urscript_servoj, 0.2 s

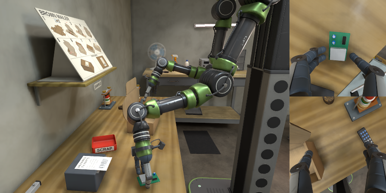R joints 1 -2 107 25 -78 105, 529 -218 136, 25 -24 -94, -39 -91 13, 126, tips 0 -75 146, 12 74 147, -12 74 147. L joints 21 19 61 -40 -84 -83, 509 461 17, -2 -1 -100, -39 92 0, 59, tips 0 39 145, 12 -37 147, -12 -38 146. Torso joints 737. Base. Camera 453 1033 498, 8 -96 -28, -100 -8 -1
servoj([0.0230, -0.0383, 1.8719, 0.4337, -1.3577, 1.8292]) # right
rq_move(0) # right
set_thumb([0.000, -0.075, 0.146]) # right
set_index([0.012, 0.074, 0.147]) # right
set_middle([-0.012, 0.074, 0.147]) # right
servoj([0.3687, 0.3354, 1.0636, -0.6975, -1.4684, -1.4494]) # left
rq_move(135) # left
set_thumb([0.000, 0.039, 0.145]) # left
set_index([0.012, -0.037, 0.147]) # left
set_middle([-0.012, -0.038, 0.146]) # left
set_torso([0.737])
set_base([0.000, 0.000, 0.0000])

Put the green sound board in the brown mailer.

set_thumb([0.000, -0.075, 0.145]) # right
servoj([0.3695, 0.3377, 1.0514, -0.6980, -1.4586, -1.4417]) # left
set_index([0.012, -0.038, 0.147]) # left
